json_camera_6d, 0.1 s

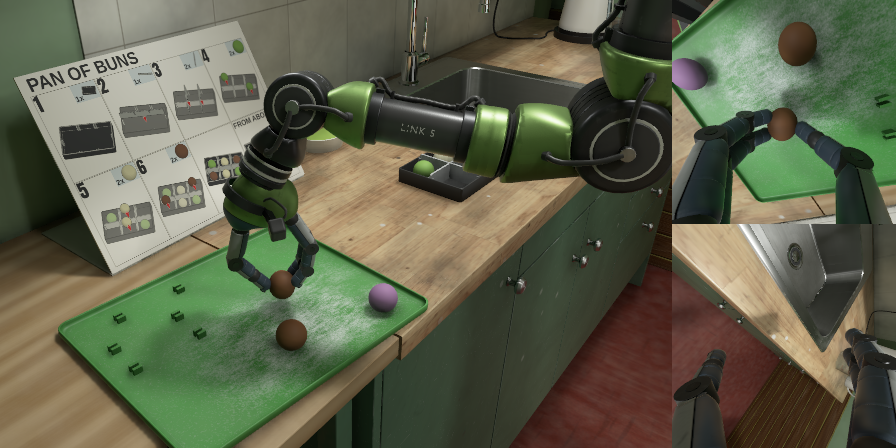R 608 -274 1288, -16 36 92, -21 -92 32, 126, tips 0 -75 146, 12 74 147, -12 74 147. L -75 68 858, 14 84 53, -96 26 -15, 24, tips 0 20 145, 12 -21 146, -12 -20 146. Base. Camera 540, -1 -87 -50
{"right": {"position": [0.608, -0.274, 1.288], "rotation": [-0.965, 0.139, -0.224, -0.207, -0.925, 0.320], "gripper": 0.126, "thumb": [0.000, -0.075, 0.146], "index": [0.012, 0.074, 0.147], "middle": [-0.012, 0.074, 0.147]}, "left": {"position": [-0.075, 0.068, 0.858], "rotation": [0.258, 0.482, -0.837, -0.955, 0.257, -0.147], "gripper": 0.024, "thumb": [0.000, 0.020, 0.145], "index": [0.012, -0.021, 0.146], "middle": [-0.012, -0.020, 0.146]}, "base": [0.000, 0.000, 0.000]}

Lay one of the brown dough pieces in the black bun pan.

{"right": {"position": [0.608, -0.274, 1.288], "rotation": [-0.965, 0.138, -0.224, -0.207, -0.924, 0.320], "gripper": 0.126, "thumb": [0.000, -0.075, 0.146], "index": [0.012, 0.074, 0.147], "middle": [-0.012, 0.074, 0.147]}, "left": {"position": [-0.054, 0.025, 0.869], "rotation": [0.254, 0.482, -0.838, -0.956, 0.256, -0.142], "gripper": 0.009, "thumb": [0.000, 0.013, 0.142], "index": [0.012, -0.016, 0.144], "middle": [-0.012, -0.014, 0.144]}, "base": [0.000, 0.000, 0.000]}
